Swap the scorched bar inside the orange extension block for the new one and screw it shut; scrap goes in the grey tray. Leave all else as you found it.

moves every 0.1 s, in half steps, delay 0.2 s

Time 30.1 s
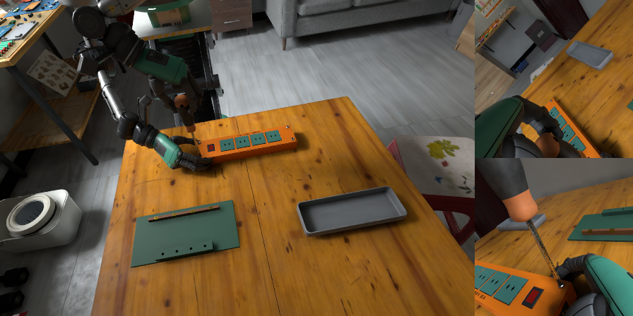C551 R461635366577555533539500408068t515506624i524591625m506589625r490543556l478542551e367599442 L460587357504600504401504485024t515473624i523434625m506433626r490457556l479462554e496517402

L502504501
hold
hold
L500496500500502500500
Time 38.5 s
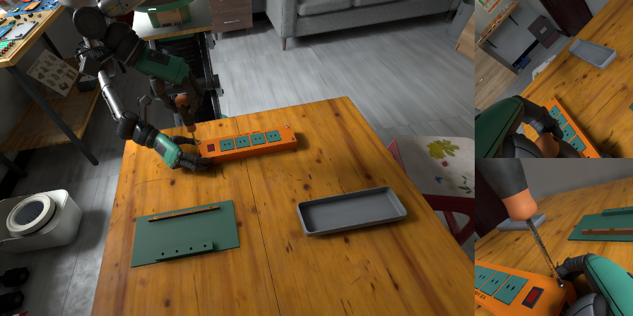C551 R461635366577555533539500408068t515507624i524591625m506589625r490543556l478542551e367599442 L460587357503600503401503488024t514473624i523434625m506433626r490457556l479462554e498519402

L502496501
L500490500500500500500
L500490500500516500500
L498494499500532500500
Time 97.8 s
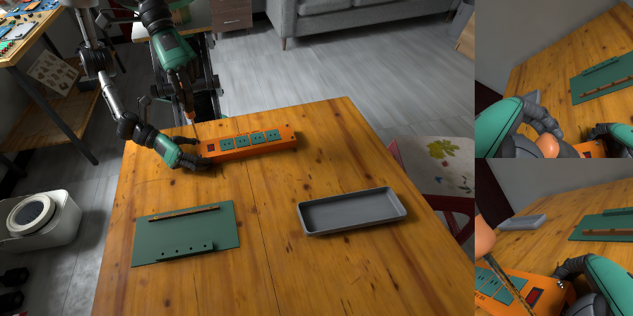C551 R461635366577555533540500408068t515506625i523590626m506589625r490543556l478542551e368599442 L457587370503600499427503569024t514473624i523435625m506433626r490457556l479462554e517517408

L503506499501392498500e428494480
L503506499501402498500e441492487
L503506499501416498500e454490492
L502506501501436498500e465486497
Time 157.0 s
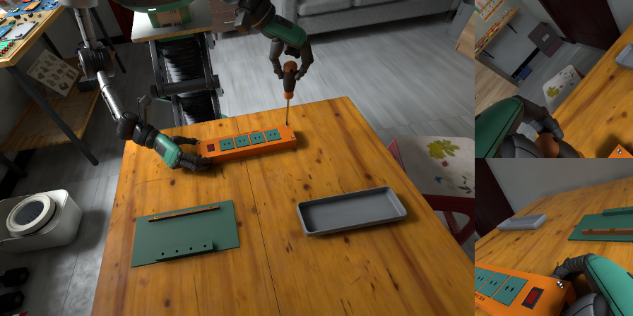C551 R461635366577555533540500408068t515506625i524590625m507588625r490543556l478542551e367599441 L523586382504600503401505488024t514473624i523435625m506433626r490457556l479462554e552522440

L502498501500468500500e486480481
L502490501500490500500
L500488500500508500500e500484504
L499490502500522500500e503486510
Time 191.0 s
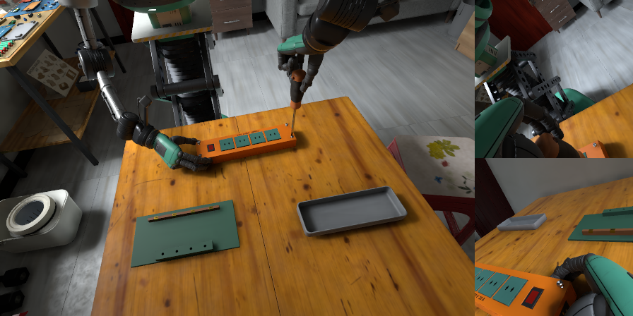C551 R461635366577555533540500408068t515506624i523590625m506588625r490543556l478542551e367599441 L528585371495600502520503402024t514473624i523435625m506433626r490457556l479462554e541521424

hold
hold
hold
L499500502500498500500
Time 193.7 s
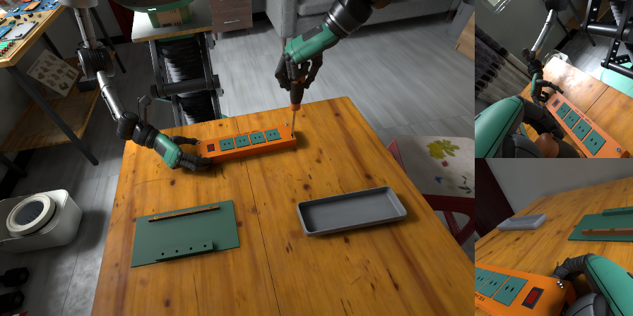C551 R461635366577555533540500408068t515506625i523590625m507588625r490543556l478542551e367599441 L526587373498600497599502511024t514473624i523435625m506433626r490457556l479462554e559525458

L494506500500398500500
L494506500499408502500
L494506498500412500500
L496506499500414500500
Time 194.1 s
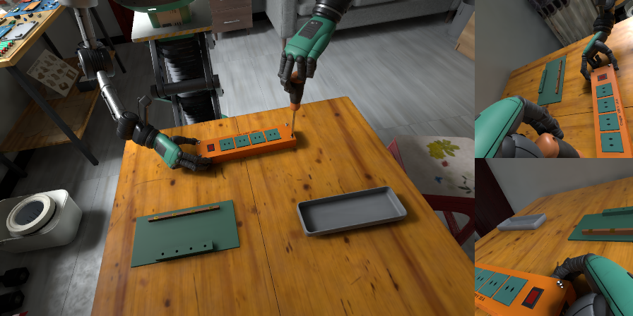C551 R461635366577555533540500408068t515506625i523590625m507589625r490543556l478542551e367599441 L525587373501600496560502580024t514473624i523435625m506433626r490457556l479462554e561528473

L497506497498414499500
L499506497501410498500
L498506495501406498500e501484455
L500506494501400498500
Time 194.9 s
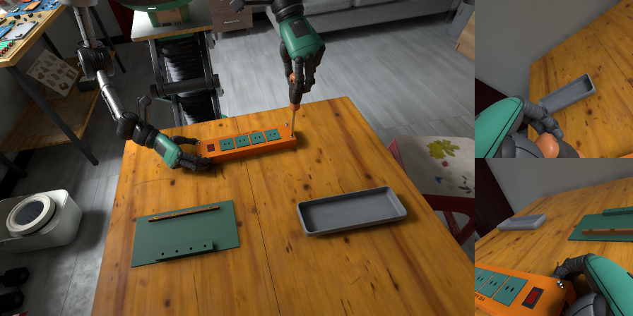C551 R461635366577555533540500408068t515506625i523590625m507589625r490543556l478542551e367599441 L525586371504600499445503583024t514473624i523435625m506433626r490457556l479462554e559523458

L503504497501388496500
L505504498503394499500e454494411
L503504499503406499500
L504504500503424499500e468500451
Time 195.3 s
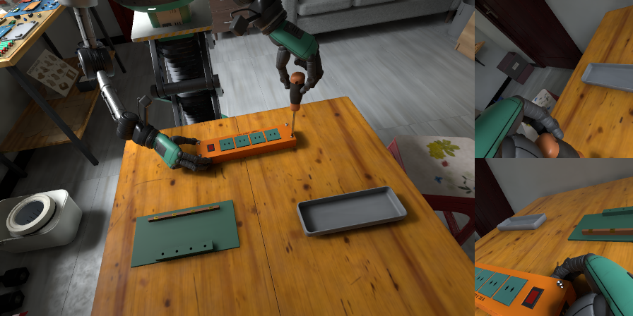C551 R461635366577555533540500408068t515507625i523590625m507589625r490543556l478542551e367598441 L526587370503600502401503512024t514473624i523435625m506433626r490457556l479462554e550520437

L502504501501442498500e474494464
L504500501501464498500
L502492501e492486493
L500488500502504501500
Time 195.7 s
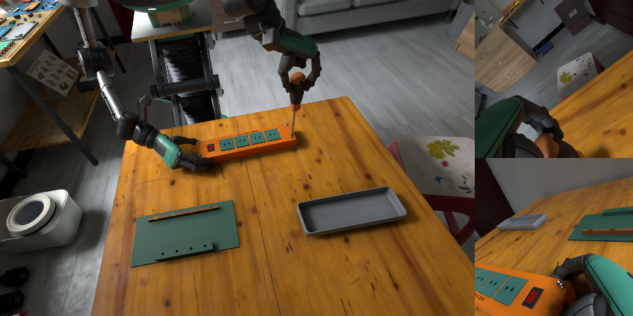C551 R461635366577555533540500408068t515507625i523590625m507589625r490543556l478542551e367599441 L526587370502600503404503472024t514473624i523435625m506433626r490457556l479462554e545519429

L498488499500520500500
L497494501500538500500
L497498501500560500500
L497500503499584502500
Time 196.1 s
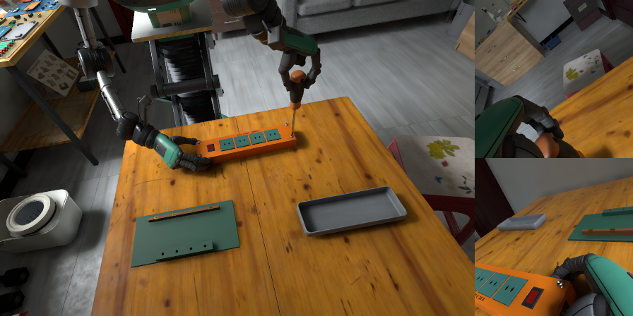C551 R461635366577555533540500408068t515507624i523590625m507589625r490543556l478542551e367599441 L526585370503600504403504478024t514473624i523435625m506433626r490457556l479462554e546517431

L496500505499602502500
L495498507499612502500
L495498507499616502500
L495498507499618502500
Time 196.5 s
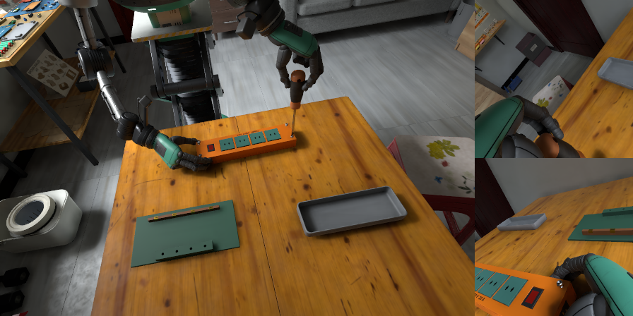C551 R461635366577555533540500408068t515507624i523590625m507589625r490543556l478542551e367599441 L525585370504600502407503538024t514473624i523435625m506433626r490457556l479462554e555519446

L497500507499618502500
L499498508497612503500
L502498507499604504500
L502498505499596504500
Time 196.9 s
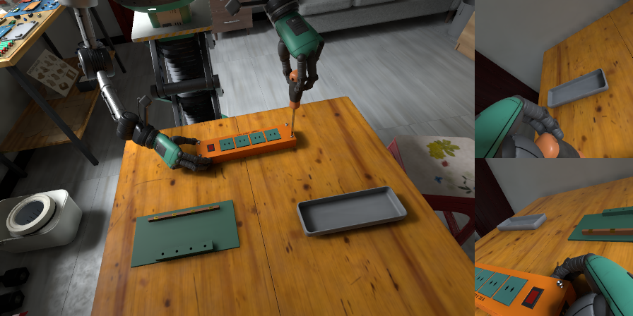C551 R461635366577555533540500408068t515507624i523590625m507589625r490543556l478542551e367599441 L524585372505600499474502596024t514473624i523435625m506433626r490457556l479462554e561526469

L503498503499590504500
L505498504499588504500
L506498502499586504500
L506498502499588504500
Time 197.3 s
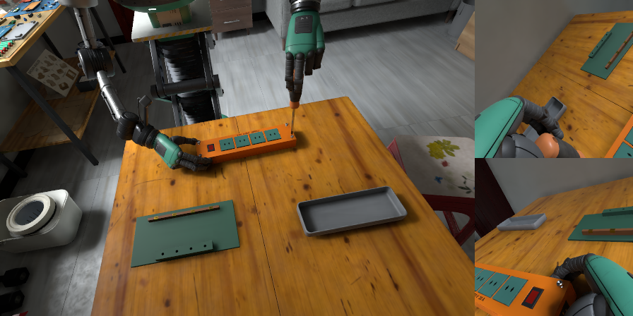C551 R461635366577555533540500408068t515507624i523590625m507589625r490543556l478542551e367599441 L525585373503600497531502595024t514473624i523435625m506433626r490457556l479462554e561528476

L506498502499590504500
L504496500499598504500e496480429
L504496500501608503500
L505496498501614503500e478478388
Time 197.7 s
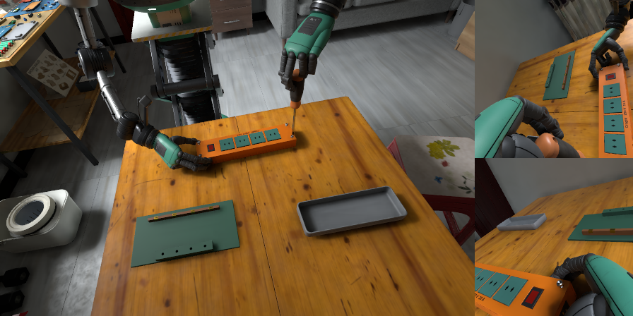C551 R461635366577555533540500408068t515507624i523590625m507589625r490543556l478542551e367599441 L526585373500600495586503551024t514473624i523435625m506433626r490457556l479462554e560526467

L505498498501616503500
L506498496501618503500e457490382
L504496495502618501500
L502498494502616501500e442490397
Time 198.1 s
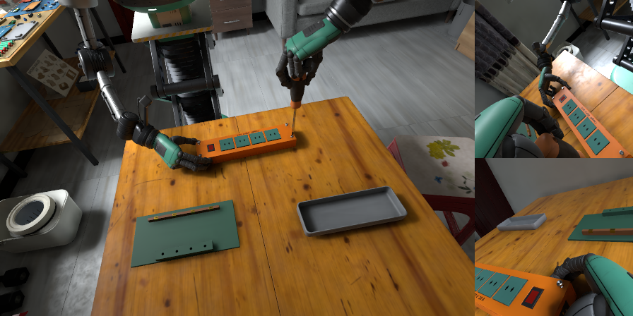C551 R461635366577555533540500408068t515507624i523590625m507589625r490543556l478542551e367599441 L527585373496600496599503484024t514473624i523435625m506433626r490457556l479462554e555523445

L500498494503612499500
L500496494503600499500
L500498496501584498500
L501498498501564498500e474492468
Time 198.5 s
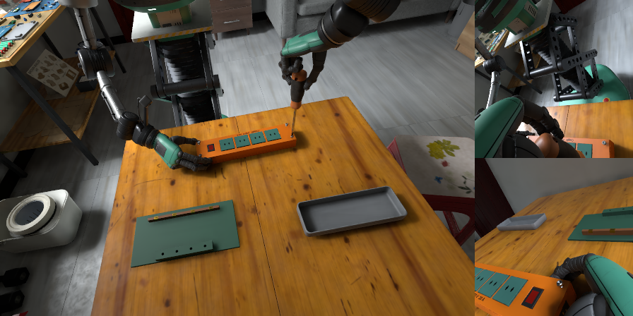C551 R461635366577555533540500408068t515507624i523590625m507589625r490543556l478542551e367599441 L528585372495600501550503414024t514473624i523435625m506433626r490457556l479462554e544522428

L501498498501548498500
L498498499501530498500
hold
hold
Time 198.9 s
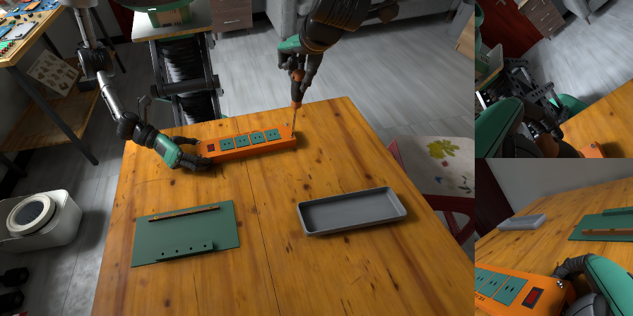C551 R461635366577555533540500408068t515507624i523590625m507589625r490543556l478542551e367599441 L528585371496600502516503401024t514473624i523435625m506433626r490457556l479462554e541521424

hold
L499502502500500500500
L499508504
L499510504
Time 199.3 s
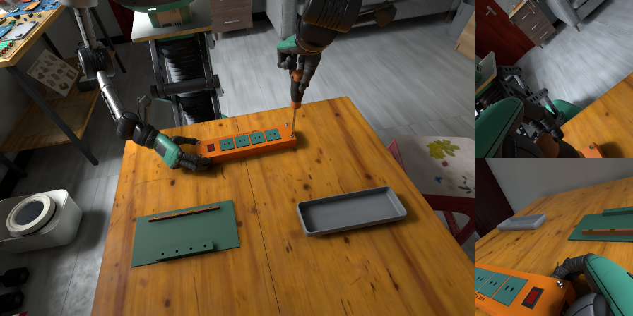C551 R461635366577555533540500408068t515507624i523590625m507589625r490543556l478542551e367599441 L528585371496600503515503401024t514473624i523435625m506433626r490457556l479462554e541521424

L501510503
hold
hold
hold
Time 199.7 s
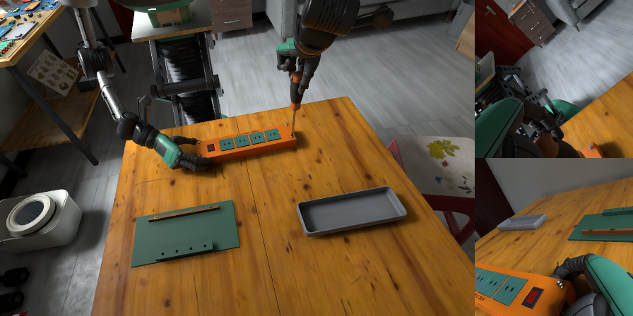C551 R461635366577555533540500408068t515507624i523590625m507589625r490543556l478542551e367599441 L528586372496600502515503401024t514473624i523435625m506433626r490457556l479462554e541521424

L500504500500492500500
L500504500500480500500
L499502502500464500500
L499502504500450500500e516504515
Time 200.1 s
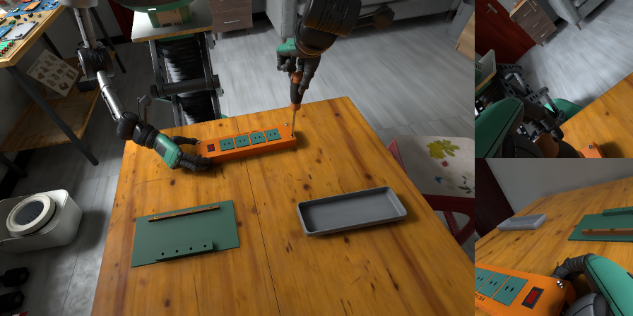C551 R461635366577555533540500408068t515507624i523590625m507589625r490543556l478542551e367599441 L527587372496600502524503403024t514473624i523435625m506433626r490457556l479462554e541522424

L500502504500434500500
L499502504500420500500
L499504504500404500500e542502557
L497502503500394500500
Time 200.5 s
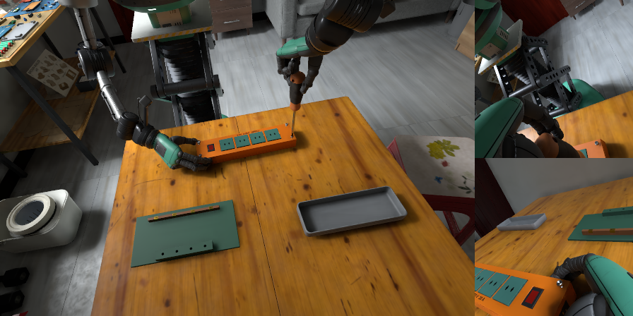C551 R461635366577555533540500408068t515507624i523590625m507589625r490543556l478542551e367599441 L527587372496600500566503425024t514473624i523435625m506433626r490457556l479462554e546523430

L497502503500390500500
L497504503500388500500e548506601
L497502501500388500500
L496504500499386502500
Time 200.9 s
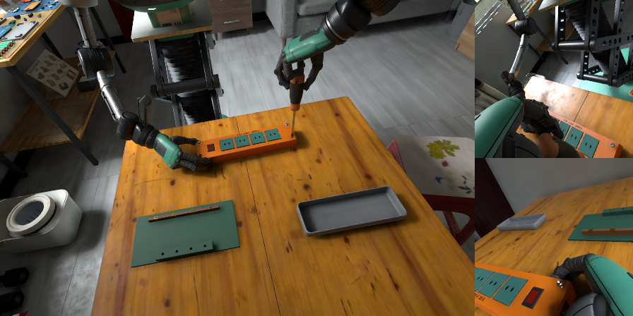C551 R461635366577555533540500408068t515507624i523590625m507589625r490543556l478542551e367599441 L526587372498600497600502492024t514473624i523435625m506433626r490457556l479462554e555523446

L496504499497386501500
L498504499498390499500
L498504499500398500500
L496504499500408500500
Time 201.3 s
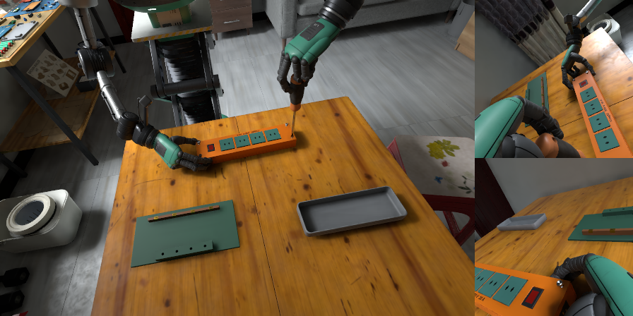C551 R461635366577555533540500408068t515507624i523590625m507589625r490543556l478542551e367599441 L526586372501600496577502563024t514473624i523435625m506433626r490457556l479462554e560526466

L496504499500412500500
L496504499498414499500
L498504499498414499500
L499504497501410498500
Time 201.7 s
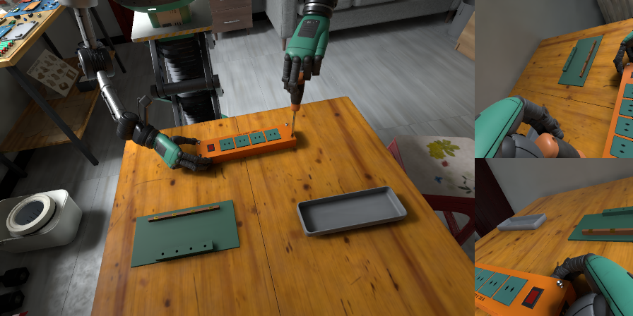C551 R461635366577555533540500408068t515507624i523590625m507589625r490543556l478542551e367599441 L525586372503600497534502594024t514473624i523435625m506433626r490457556l479462554e561528474

L501504496501406498500
L502504494499400497500e496480434
L502504494499394497500
L504504495501390498500
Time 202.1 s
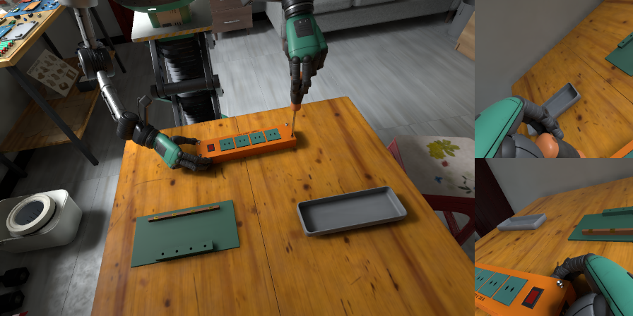C551 R461635366577555533540500408068t515507624i523590625m507589625r490543556l478542551e367599441 L526586371504600499462503592024t514473624i523435625m506433626r490457556l479462554e561526468

L503504497501388498500
L504504500501386496500e463474388
L504504500501388496500
L504502500501394496500e453486408
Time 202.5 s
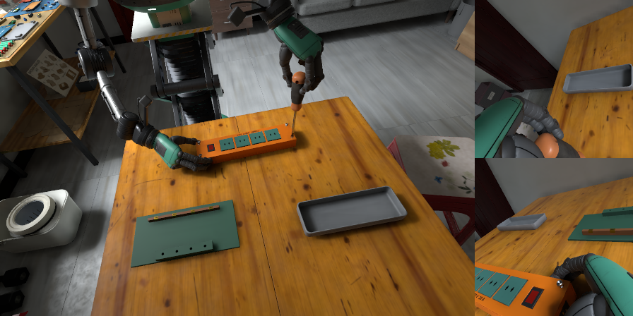C551 R461635366577555533540500408068t515507624i523590625m507589625r490543556l478542551e367599441 L526586370503600501412502548024t514473624i523435625m506433626r490457556l479462554e556522447

L502502501503406499500
L504502501503424499500
L501502503501442498500
L501498503501464498500
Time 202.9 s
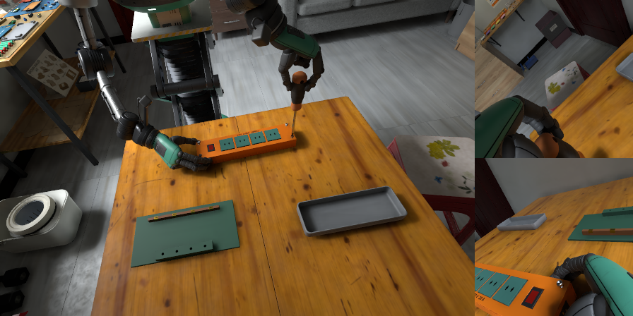C551 R461635366577555533540500408068t515507624i523590625m507589625r490543556l478542551e367599441 L527586370502600504402502480024t514473624i523435625m506433626r490457556l479462554e548521433

L502490501
L500486500500506500500
L500488500500520500500
L497494501500538500500
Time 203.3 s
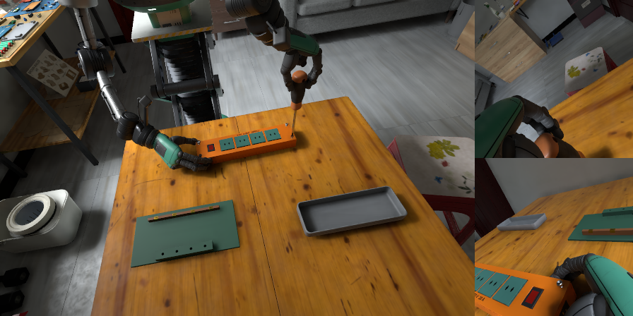C551 R461635366577555533540500408068t515507624i523590625m507589625r490543556l478542551e367599441 L527585370502600504404503473024t514473624i523435625m506432626r490457556l479462554e546521431

L497498501500560500500
L496500500500584500500
L497500501499602502500
L495498502499612502500e544506595
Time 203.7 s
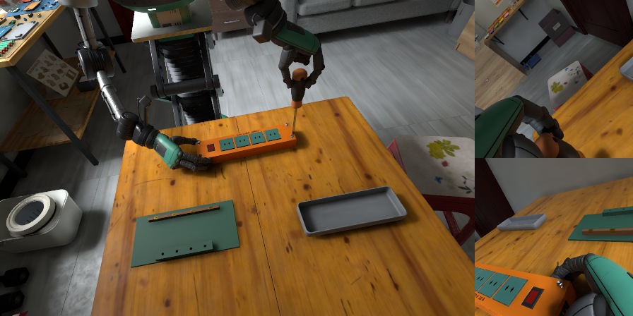C551 R461635366577555533540500408068t515507624i523590625m507589625r490543556l478542551e367599441 L527585370504600503402503520024t514473624i523435625m506432626r490457556l479462554e551521438

L496498505499616502500
L494500504499618502500
L496498505499618502500
L498498506499612504500
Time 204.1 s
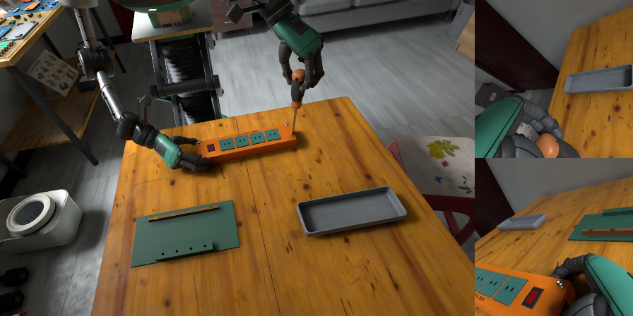C551 R461635366577555533540500408068t515507624i523590625m507589625r490543556l478542551e367599441 L526585371505600501447502585024t514473624i523435625m506432626r490457556l479462554e559524458

L498498506499602504500
L500498504499596504500
L501498503497592503500
L504498501499588504500
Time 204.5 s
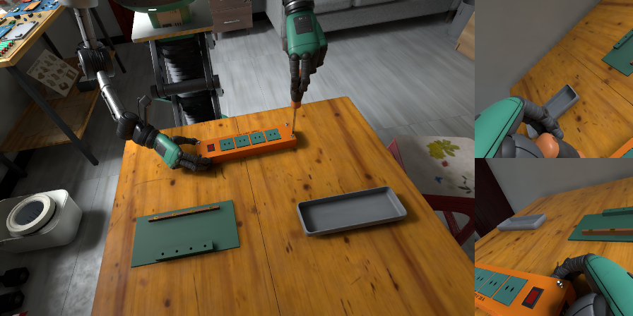C551 R461635366577555533540500408068t515507624i523590625m507589625r490543556l478542551e367599441 L525585372504600498516501599024t514473624i523435625m506432626r490457556l479462554e561528474

L504498501499586504500
L502496501499590504500
L501498503499592504500e500482451
L502496501500600504500
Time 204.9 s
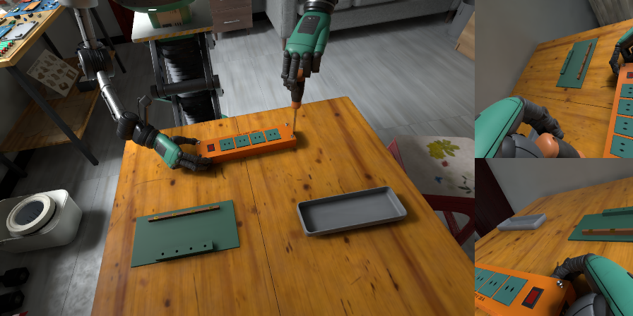C551 R461635366577555533540500408068t515507624i523590625m507589625r490543556l478542551e367599441 L526585372502600496565502576024t514473624i523435625m506432626r490457556l479462554e561528472

L504496500501610503500
L504498501501616503500
L502498501501618503500e467488388
L503496499501618503500
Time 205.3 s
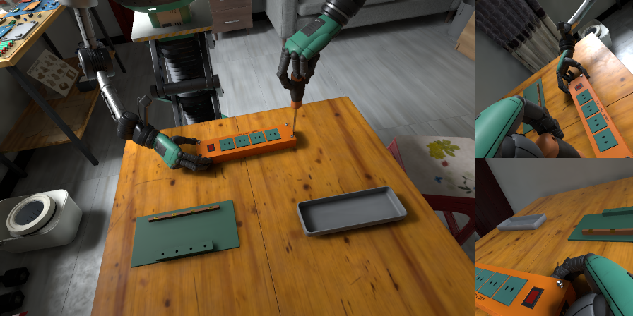C551 R461635366577555533540500408068t515507624i523590625m507589625r490543556l478542551e367599441 L527585373498600496600502502024t514473624i523435625m506432626r490457556l479462554e558524455

L503496499502618501500
L503498499502614501500e446490403
L501500498503610499500
L501496496503598499500e452486436
